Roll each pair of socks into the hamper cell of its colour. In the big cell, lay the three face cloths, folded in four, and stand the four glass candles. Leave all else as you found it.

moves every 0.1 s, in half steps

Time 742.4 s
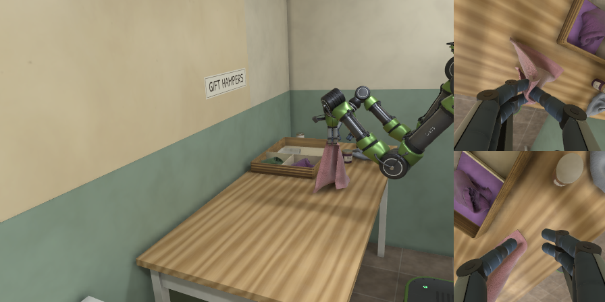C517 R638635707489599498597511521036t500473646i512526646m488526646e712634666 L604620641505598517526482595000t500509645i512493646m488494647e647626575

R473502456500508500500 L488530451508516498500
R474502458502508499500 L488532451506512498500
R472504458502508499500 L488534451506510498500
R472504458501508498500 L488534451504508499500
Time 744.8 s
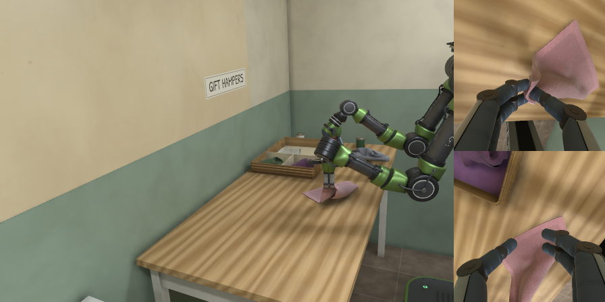C517 R609643669494600500600506498036t500473646i512526646m488526646e701634650 L589653597509596526532472591000t500509645i512493646m488494647e656637549

R489502484500504500500 L495514481500498500500
hold
hold
hold
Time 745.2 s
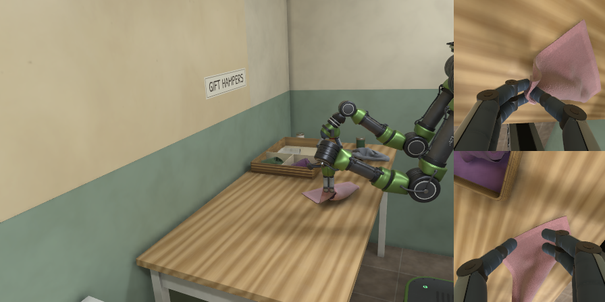C517 R607643667495600500600505496036t500473646i512526646m488526646e700633649 L588655595509596526532472591000t500509645i512494646m488494647e657637548

R502498499
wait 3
R502498501 L504498501
R503498503 L505498503
hold
hold
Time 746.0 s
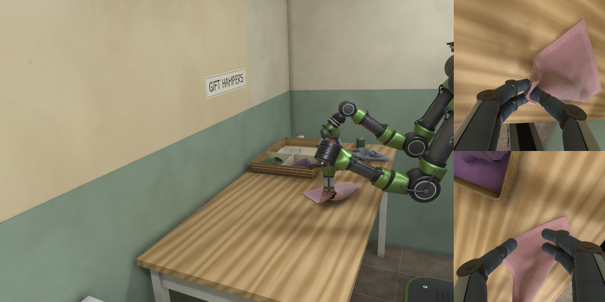C517 R607643668495600500600505496036t500473646i512526646m488526646e700633649 L589655595509596526532472591000t500509645i512494646m488494647e657638548

hold
hold
R493504490500496500500
R480510481501492498500
R464516467501486498500
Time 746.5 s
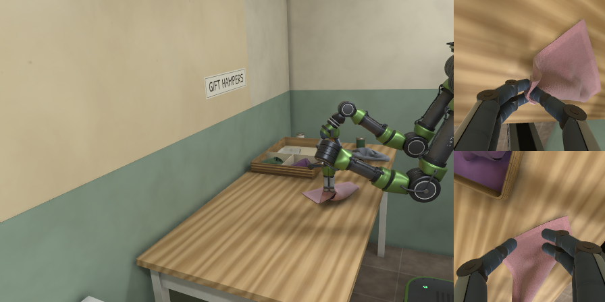C517 R606644667495600500600505498036t500473646i512526646m488526646e699633649 L589655595509596526532472591000t500509645i512494646m488494647e657638548

R450522456501480496500
R442526448501478496500
R436528443501476496500
R436530443499476496500
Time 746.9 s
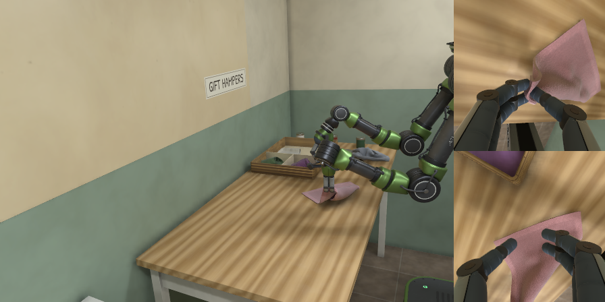C517 R597648659498600500600502509036t500473646i512526646m488526646e693630647 L589655595509596526532472591000t500509645i512494646m488494647e657638548

R438532443499474496500
R439536444499476498500
R441540446501476498500
R447548451501478498500
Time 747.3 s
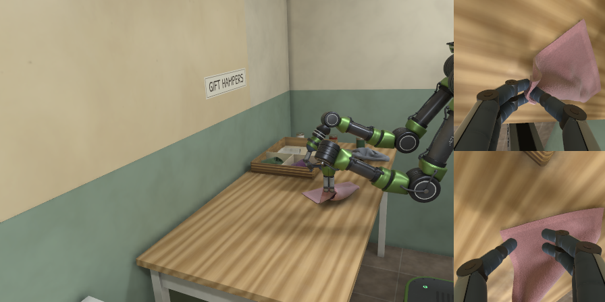C517 R587654650500600500597500522036t500473646i512526646m488526646e686625645 L589655595509596526532472591000t500509645i512494646m488494647e657638548

R449556452501480498500
R453562457501480498500
R457564458501482498500
R463554465499484498500
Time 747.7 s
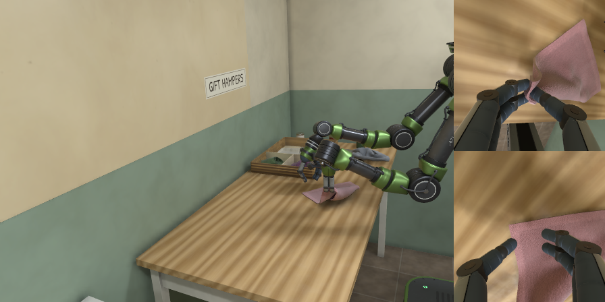C517 R579664643503600501594497533036t500473646i512526646m488526646e680620643 L589655595509596526532472591000t500509645i512494646m488494647e657638548

R473542472499488498500
R485526483500492500500
R493512491
hold
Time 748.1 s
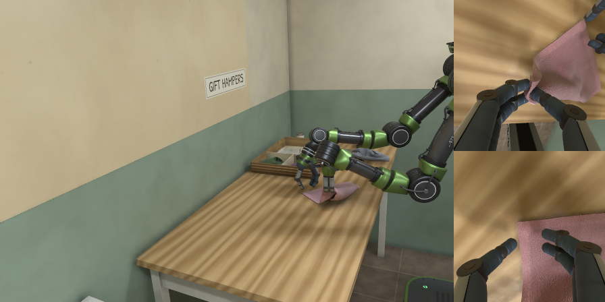C517 R575669640504600502592496539036t500473646i512526646m488526646e676617642 L589655595509596526532472591000t500509645i512494646m488494647e657638548

hold
hold
R502504501
R502510501
R502518501
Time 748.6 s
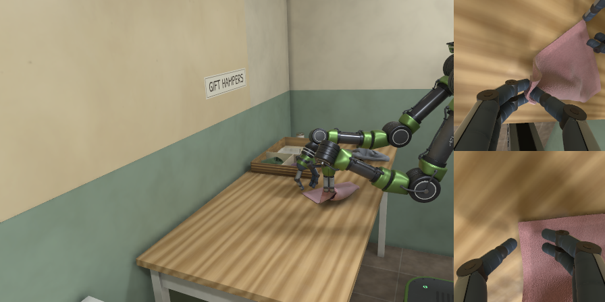C517 R575670640503600502592496539036t500473646i512526646m488526646e676617642 L589655595509596526532472591000t500509645i512494646m488494647e657638548

R502524501
R502528501
R502530501
R502526501
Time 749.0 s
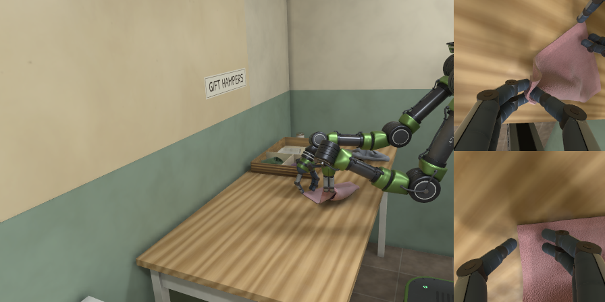C517 R575675640503600502592496539036t500473646i512526646m488526646e676617642 L589655595509596526532472591000t500509645i512494646m488494647e657638548

R502520499
R502512499
hold
hold
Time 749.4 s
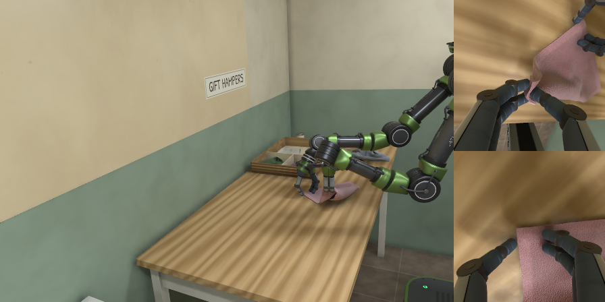C517 R575677640503600502592496539036t500473646i512526646m488526646e676617642 L589655595509596526532472591000t500509645i512494646m488494647e657638548

hold
R506502500t500505499i500496500m500496500
R509502502t500505500
R509502504499500498500t500505500i500496500m500496500
R509502504501500498500t500504500i500496500m500496500
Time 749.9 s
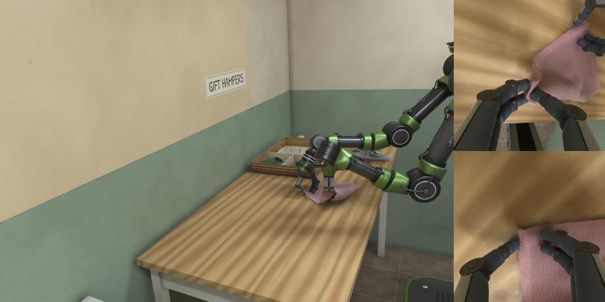C517 R575677640503600502592496539028t500478645i512523646m488523646e676617642 L589655595509596526532472591000t500509645i512494646m488494647e657638548

R511502503t500505500i500496500m500496500
R511502503501500498500t500505500i500496500m500496500
R512502505501500496500t500505500i500496500m500496500
R512502505501500496500t500505500i500496500m500496500
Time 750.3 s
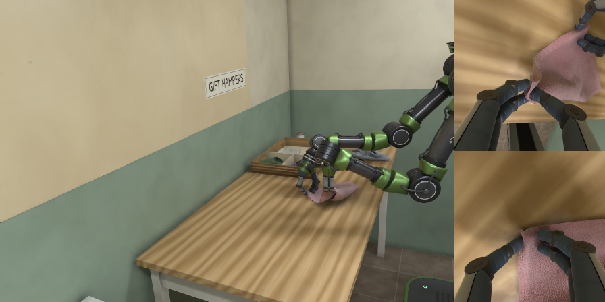C517 R576677640505600502592494539019t500483645i512519646m488518646e676617642 L589655595509596526532472591000t500509645i512494646m488494647e657638548

R512502505502500493500t500505500i500496501m500496501
R512502505502500493500t500505500i500497501m500496501
R511502503504500493500t500505500i500496500m500496500
R511502503504500491500t500505500i500496500m500495500
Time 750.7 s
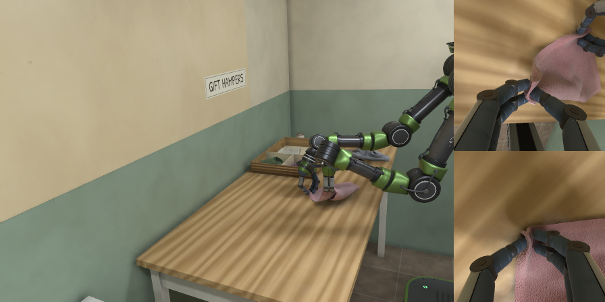C517 R577677641508600504592491539008t500488645i512514646m488513646e676617642 L589655595509596526532472591000t500509645i512494646m488494647e657638548

Rt500505500i500496500m500495500
Rt500505500i500496500m500495500
R507502502t500506500i500495500m500494500
Rt500501499m500494499
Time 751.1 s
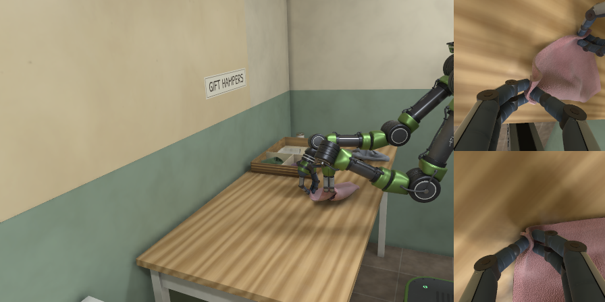C517 R578677641511599505592488538003t500491647i512512647m488511648e674615641 L589655595509596526532472591000t500509645i512494646m488494647e657638548

Ri500493499m500493499
Ri500493499m500492499
Ri500493499m500497499
Rt500505498i500496498m500495498
Rt500512495i500492496m500491495
Rt500517492i500487494m500486494
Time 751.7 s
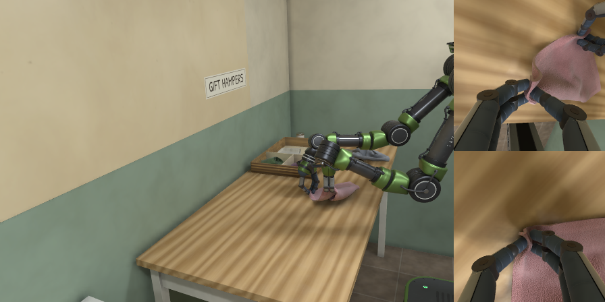C517 R578677641512599505591488538002t500489646i512509647m488508647e675615642 L589655595509596526532472591000t500509645i512494646m488494647e657638548

Rt500519491i500485493m500485493
hold
Ri500486494
hold
R504502501 L502498501
R504490501 L502494506499500502500
R505476503 L501488512499498504500
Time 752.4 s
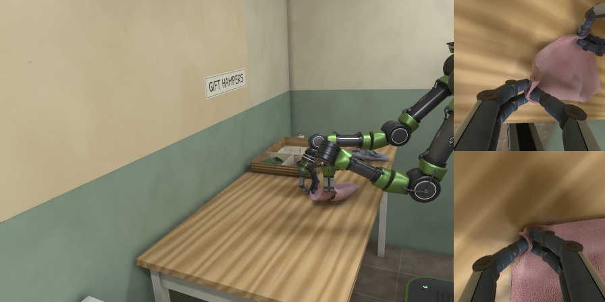C517 R578677641512599505591488538000t500490646i512508647m488507647e675616642 L589655595509596526532473591000t500509645i512494646m488494647e657638548

R510456507499502504500 L500476523498498509500
R516440514498506509500 L498468532497498513500
R525430522495510512500 L498460538498496515500
R531426529494514514500 L499458542499496517500
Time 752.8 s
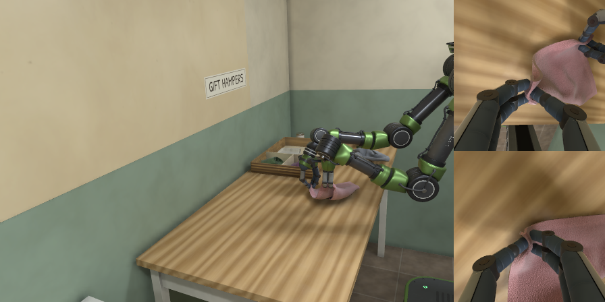C517 R580669643508600504593491536000t500490646i512508647m488507647e678619642 L588651600503597525532475592000t500509645i512493646m488494647e657637550

R534428532494514514500 L499456542500496515500
R535430536496512514500 L499456542500498515500
R536434540497512511500 L499456542499498513500
R537436544497512511500 L501456541499496513500
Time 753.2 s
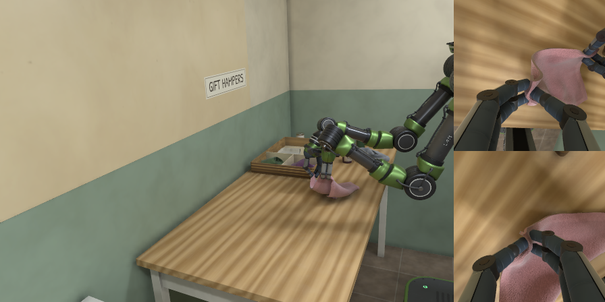C517 R585658648500600500596500530000t500490646i512508647m488507647e685624644 L587644606495597524532478592000t500509645i512493646m488494647e656637552

R538436546497514513500 L503456541502496514500
R538438547497514513500 L505456540502496516500
R538438547497514513500 L505456540502496516500
R538440547499514511500 L505454540500496515500
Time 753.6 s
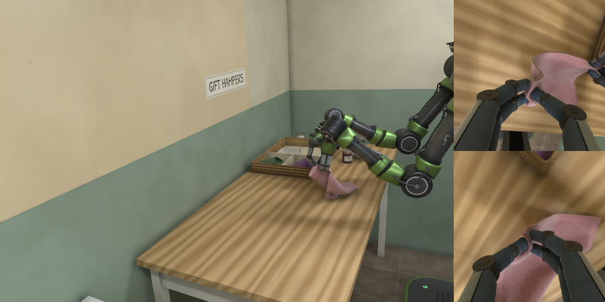C517 R590648655493600499597507522000t500490646i512508647m488507647e690628647 L587638613487596525532480593000t500509645i512493646m488494647e655636555

R536440548499514511500 L505454540502496514500
R536440548499512511500 L505456540502496514500
R536440548499512511500 L505456540502496514500
R538440547499512511500 L505456540502496514500
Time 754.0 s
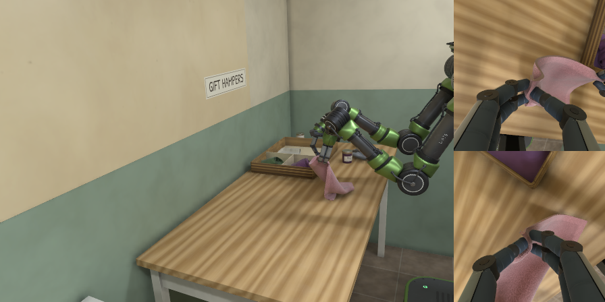C517 R596639663487599499598513515000t500490646i512508647m488507647e693629650 L588631619479595525531482593000t500509645i512493646m488494647e654635559

R538440547499514511500 L507456540500496515500
R538442547499514511500 L507454540500496515500
R536440548497514511500 L505454540502496516500
R536440548497514511500 L505456540502496516500
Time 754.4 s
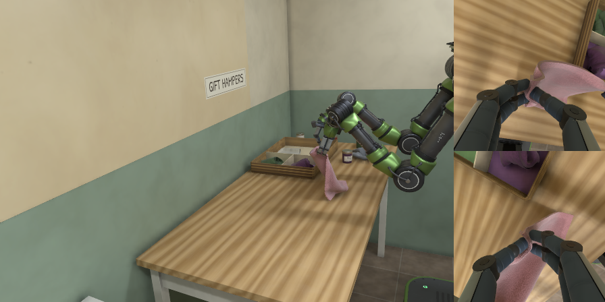C517 R601629671480598500598520507000t500491646i512508647m488507647e696630652 L588624626471593525530484594000t500509645i512493646m488494647e653634563

R538440547497514511500 L504456538502496516500
R538440546499514513500 L506456538500496515500
R538440546499514511500 L504454538499496513500
R537440544501514510500 L504454538499498513500
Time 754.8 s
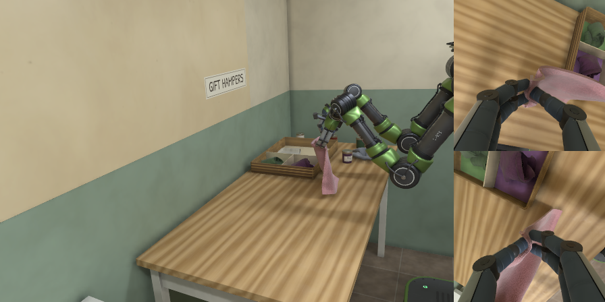C517 R607620678474597500597526500000t500491646i512508647m488507647e697630656 L589617632463590524529486595000t500509645i512493647m488494647e652632567

R537438544501514510500 L504454538497498513500
R537440542501516512500 L504456536497498513500
R533446535501516510500 L505460532497498511500
R527458528500514508500 L505468524498500509500
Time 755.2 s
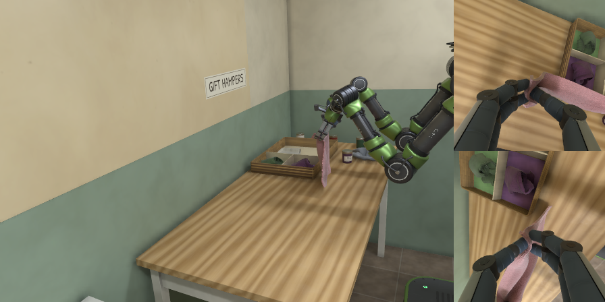C517 R612611685468595503594532492000t500491646i512507647m488507647e697630659 L589610638457587523529489595000t500509645i512493647m488494647e651629573

R517472516 L502480514498500507500
R508484508501504504500
L502496501
hold
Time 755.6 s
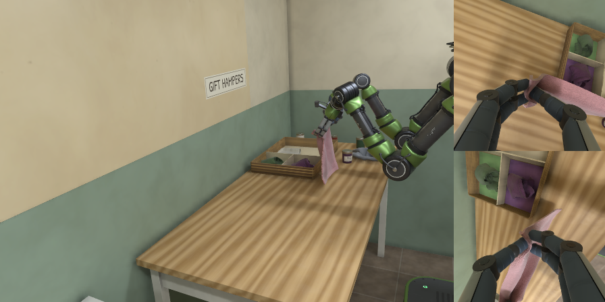C517 R614607687466594504593534488000t500491646i512507647m488507647e697629660 L589608640455586522529491595000t500509645i512493647m488494647e650628575

hold
hold
hold
R501500498 L501498498
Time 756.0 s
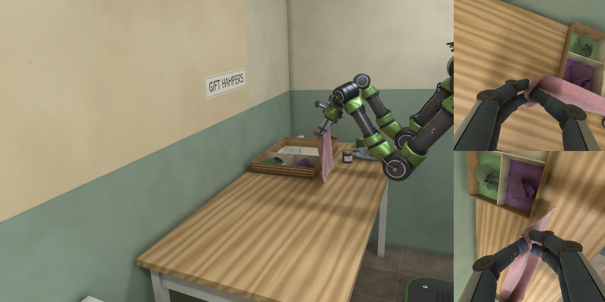C517 R614607688466594504593534488000t500491646i512507647m488507647e697629660 L589608640455586522529491595000t500509645i512493647m488494647e650628575

hold
L501500496
R501498498
hold
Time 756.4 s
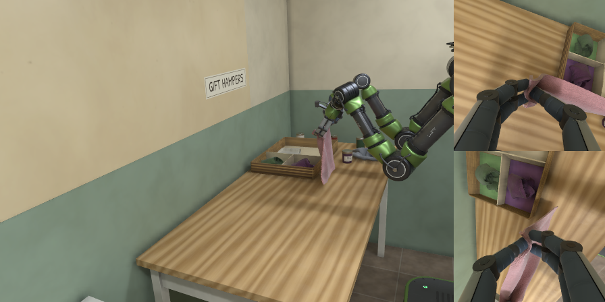C517 R614607687466594504593534488000t500491646i512507647m488507647e697629660 L589608640455586522529491595000t500509645i512493647m488494647e650628575

hold
L502498499
hold
hold
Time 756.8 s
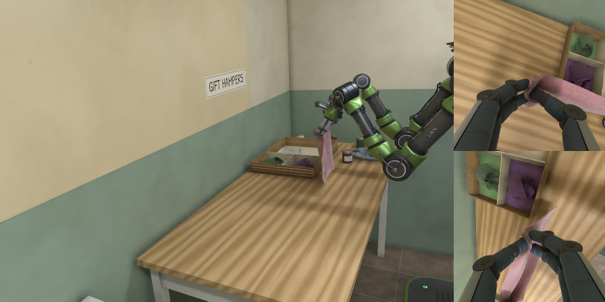C517 R614607687466594504593534488000t500491646i512507647m488507647e697629660 L589608640455586522529491595000t500509645i512493647m488494647e650628575

hold
hold
L501498498
hold
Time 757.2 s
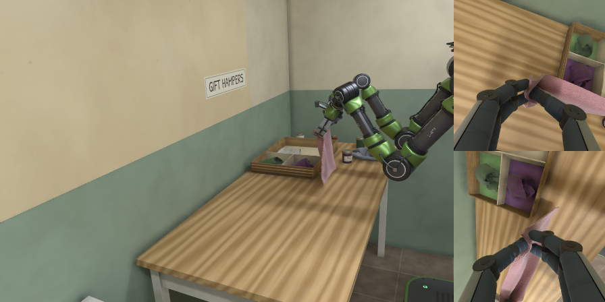C517 R614607687466594504593534488000t500491646i512507647m488507647e697629660 L589608640455586522529491595000t500509645i512493647m488494647e650628575

hold
hold
hold
hold
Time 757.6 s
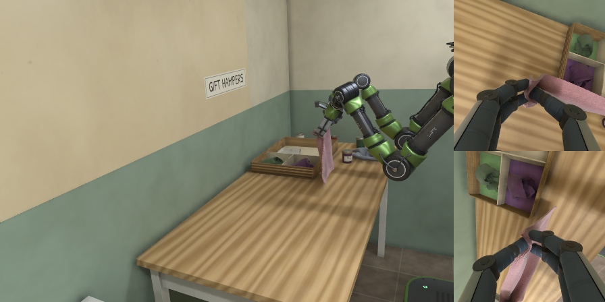C517 R614607687466594504593534488000t500491646i512507647m488507647e697629660 L589608640455586522529491595000t500509645i512493647m488494647e650628575

hold
hold
hold
hold
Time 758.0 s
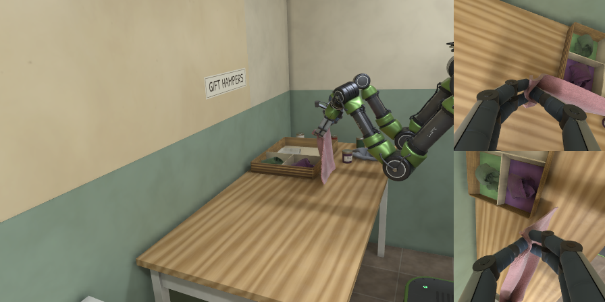C517 R614607687466594504593534488000t500491646i512507647m488507647e697629660 L589608640455586522529491595000t500509645i512493647m488494647e650628575

hold
hold
hold
hold
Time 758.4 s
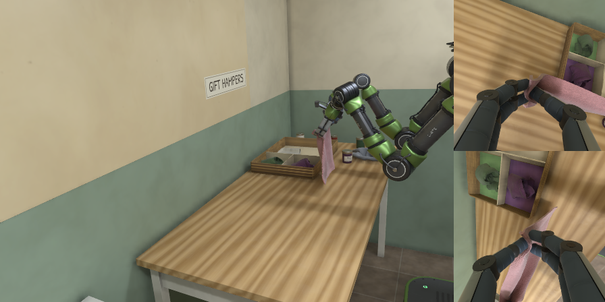C517 R614607687466594504593534488000t500491646i512507647m488507647e697629660 L589608640455586522529491595000t500509645i512493647m488494647e650628575

hold
hold
hold
hold
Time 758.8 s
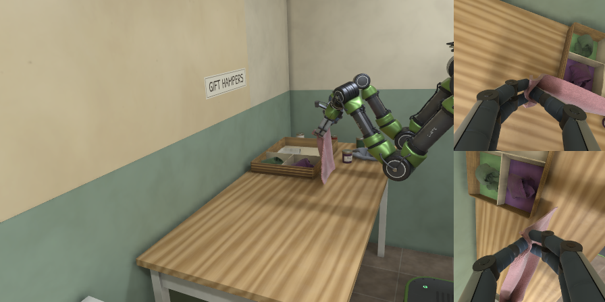C517 R614607687466594504593534488000t500491646i512507647m488507647e697629660 L589608640455586522529491595000t500509645i512493647m488494647e650628575

hold
hold
hold
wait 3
R507506496 L507506496
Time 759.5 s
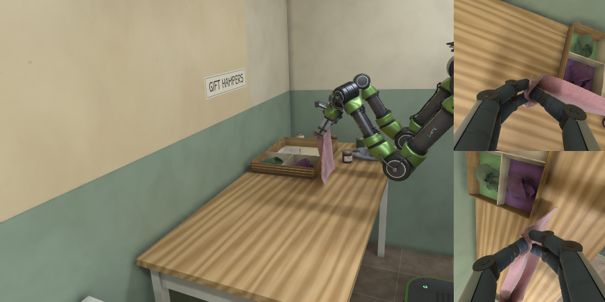C517 R614607687466594504593534488000t500491646i512507647m488507647e697629660 L589608640455586522529491595000t500509645i512493647m488494647e650628575

R512514492 L512514492
R521524488 L520524488
R527532484 L527530484
R532536481 L533536483
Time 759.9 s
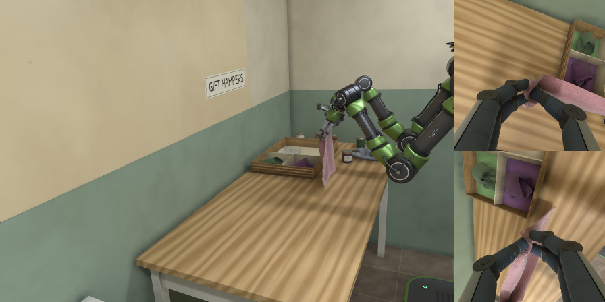C517 R616611686466594504593534488000t500491646i512507647m488507647e700632658 L591611638455586522529491595000t500509645i512493647m488494647e653630573

R534538480499500498500 L534538480
R536538480 L536538480499502498500
R536538480499500498500 L536538480
R538538479499500498500 L536538480499504498500
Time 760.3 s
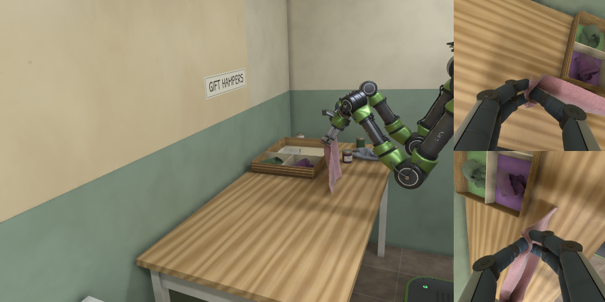C517 R622617683467594504593534488000t500491646i512507647m488507647e708636654 L596617635455587522530491595000t500509645i512493647m488494647e659635568

R538538479 L538538479499504498500
R538536479499500496500 L537536477499504496500
R538536479 L537536477
R538536479 L537536477
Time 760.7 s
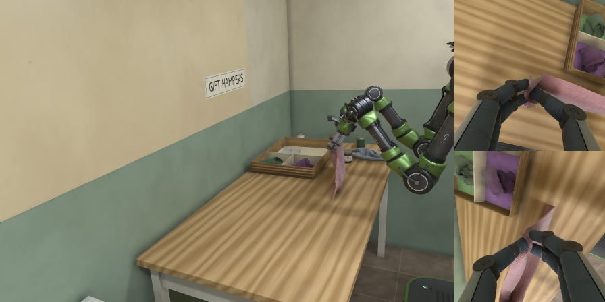C517 R627623680468595504594532488000t500491646i512507647m488507647e715639651 L602623632457587523532491594000t500509645i512493647m488494647e666638562

R538536479501500498500 L537536477499502498500
R539534477 L540536478499502498500
R539534477499498498500 L540534478499504498500
R539532477499498496500 L539534477
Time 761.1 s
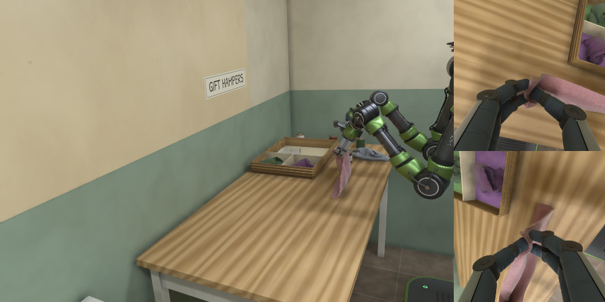C517 R633629676469595504594531488000t500491646i512507647m488507647e724641646 L608629629458588523533491594000t500509645i512493647m488494647e672641557

R539534477 L539534477499504496500
R539532477 L539532477
R541534476499498498500 L539532477499502496500
R541532476499498498500 L539532477499502498500
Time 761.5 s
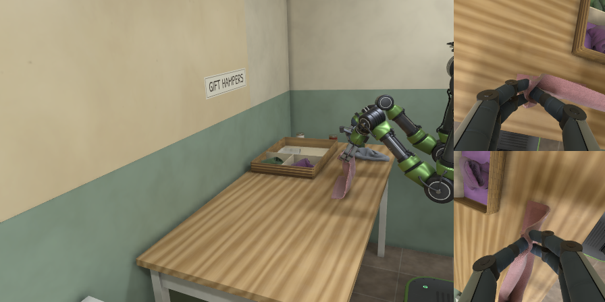C517 R639634673471596503595530489000t500491646i512507647m488507647e732643642 L614635625460589523534491594000t500509645i512493647m488494647e679642551

R541532476499498496500 L541532476499504498500
R540532478 L541534474
R540532478 L541532474497504497500
R541532476501498498500 L539532477
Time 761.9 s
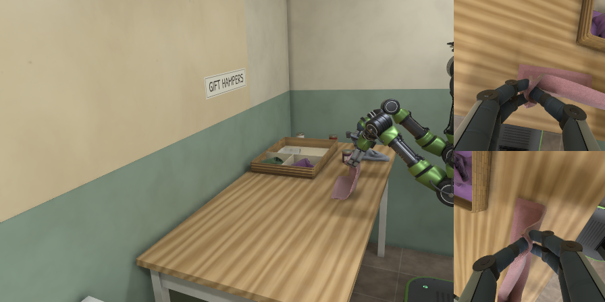C517 R646640669472596503595528490000t500491646i512507647m488507647e741643639 L620640621461589523536491593000t500509645i512493647m488494647e686643544

R541532476 L539532477
R541532476499498498500 L539532477499502498500
R539530477499498498500 L539532477499504498500
R534526480 L534528480
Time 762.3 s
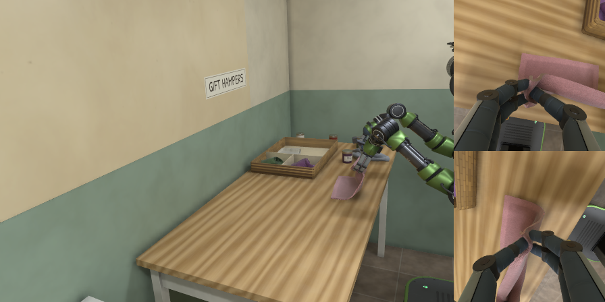C517 R652645665473596503596527491000t500491646i512507647m488507647e751643635 L626645618463590523537491593000t500509645i512493647m488494647e693643538

R527522484499498498500 L529522484499502498500
R518514491 L518512489
hold
hold
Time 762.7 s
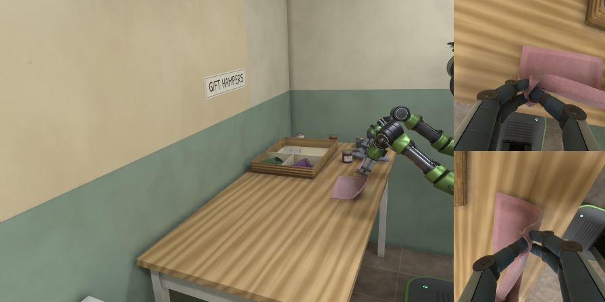C517 R655648664474596502596526492000t500491646i512508647m488507647e756642633 L630648616464590523537491592000t500509645i512493647m488494647e696643534

hold
hold
hold
R496502501499502498500 L498504501498500499500
R491506505 L493508504495502495500
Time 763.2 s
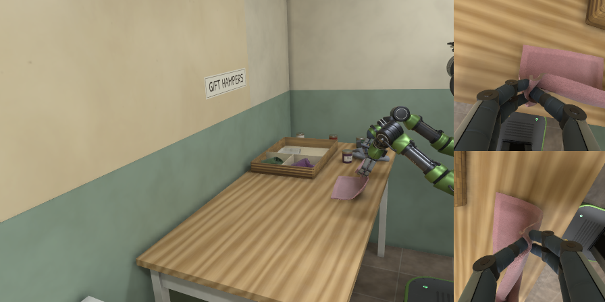C517 R655648664474597502596526491000t500491646i512508647m488507647e756642633 L630649616464591523537492592000t500509645i512493647m488494647e696643534

R482512511499504498500 L484516511492502492500
R476518517501504498500 L477520515489502491500
R471520521501506496500 L473524516487502489500
R469522521501506496500 L473524516486502487500
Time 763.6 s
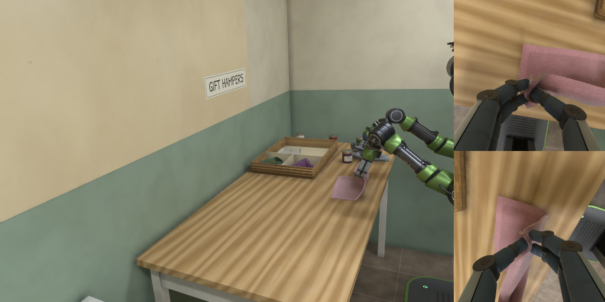C517 R651651666476597503596524489000t500491646i512508647m488507647e752643634 L626652618469594517538495592000t500509645i512493647m488494647e691643539

R468522519499506496500 L473526516486502487500
R470522519499506496500 L473526516486502487500
R470522519499506496500 L475526515487502489500
R470524519 L475526515487502489500
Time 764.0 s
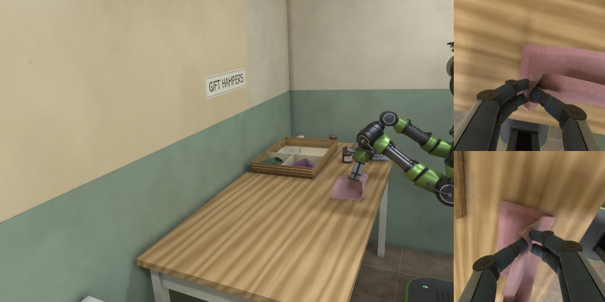C517 R646655670479598503597521486000t500491646i512508647m488507647e747643636 L622657620476596510539500592000t500509645i512493647m488494647e685643545

R472526518501504498500 L475526515487502491500
R474528518502504499500 L475528515485500492500
R475530515500504500500 L475528515485500492500
R477532515 L475528515485500492500
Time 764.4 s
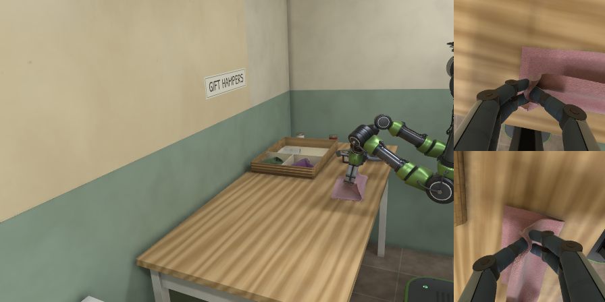C517 R641660673480598503596521484000t500491646i512508647m488507647e743643638 L618661623481598503539505592000t500509645i512493647m488494647e679642551

R477534515500504500500 L475528515487500491500
R477534515 L475528515488500493500
R477534515 L475528515488500493500
R477532513501502502500 L477528513488500493500
